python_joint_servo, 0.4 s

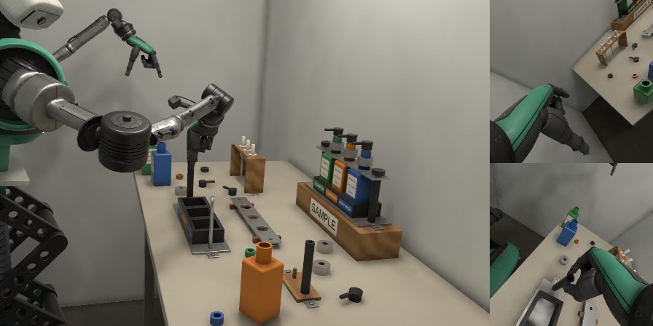R joints 66 59 -54 100 105 -76 -40, 474 -183 933, -12 4 -99, 24 97 1, 5, tips 15 32 124, 16 59 126, 7 45 62, -10 43 56, -22 42 51. L joints 72 65 -29 93 83 -91 -5, 531 369 1113, 0 1 -100, -91 42 0, 72, tips 15 12 123, 15 -105 124, 6 -44 75, -10 -40 66, -21 -39 60. Torso joints 230. Base. Camera -62 -1340 1293, 50 82 -27, 86 -51 6
right.servo_j([1.160, 1.026, -0.948, 1.749, 1.837, -1.323, -0.691])
right.gripper.move(0.005)
right.move_thumb(0.015, 0.032, 0.124)
right.move_index(0.016, 0.059, 0.126)
right.move_middle(0.007, 0.045, 0.062)
right.move_ring(-0.010, 0.043, 0.056)
right.move_little(-0.022, 0.042, 0.051)
left.servo_j([1.264, 1.136, -0.499, 1.622, 1.442, -1.591, -0.095])
left.gripper.move(0.072)
left.move_thumb(0.015, 0.012, 0.123)
left.move_index(0.015, -0.105, 0.124)
left.move_middle(0.006, -0.044, 0.075)
left.move_ring(-0.010, -0.040, 0.066)
left.move_little(-0.021, -0.039, 0.060)
torso.move(0.230)
base.move(0.000, 0.000, 0.000)

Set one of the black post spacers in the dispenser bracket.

right.servo_j([1.135, 1.033, -1.001, 1.740, 1.827, -1.256, -0.734])
right.gripper.move(0.000)
right.move_thumb(0.016, 0.043, 0.121)
right.move_index(0.017, 0.048, 0.122)
right.move_ring(-0.010, 0.043, 0.055)
right.move_little(-0.021, 0.041, 0.051)
left.move_index(0.015, -0.106, 0.124)
left.move_ring(-0.010, -0.040, 0.067)
left.move_little(-0.020, -0.039, 0.060)
